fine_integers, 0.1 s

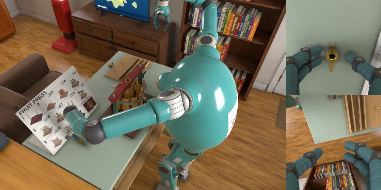R 359 -361 367, 0 1 -100, 99 -17 0, 38, tips 0 -28 145, 12 27 146, -12 26 146. L 477 385 7, -3 -1 -100, 100 1 -3, 44, tips 0 32 146, 12 -29 147, -12 -29 147. Base. Camera -183 878 1129, 33 -62 -71, -88 -48 0
35884,-36057,36693,-24023,-20205,-107,3796,0,-2822,14497,1152,2723,14649,-1151,2644,14613,47676,38542,737,-22059,-22196,370,4413,0,3225,14555,1151,-2859,14707,-1152,-2937,14672,0,0,0

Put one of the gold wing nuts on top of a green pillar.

35877,-36036,36708,-24013,-20240,-101,3813,0,-2860,14487,1151,2735,14642,-1152,2601,14609,47659,38550,694,-22052,-22173,414,3460,0,2725,14555,1152,-2259,14707,-1151,-2437,14672,-15,-1,1
